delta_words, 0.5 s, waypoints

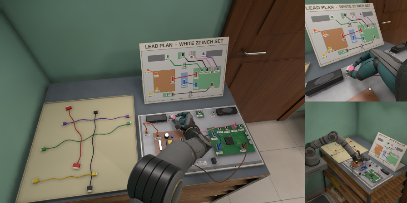R 104 695 415, -61 63 47, 62 1 79, 7, tips 13 25 104, 13 52 105, 6 36 57. Base. Camera 1601, 0 81 59, 100 0 0

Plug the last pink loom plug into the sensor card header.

R right 15 up 17 away 8 tipnear 5 ccw 7 tipright 18 close 7t500510497i502490497m500501496
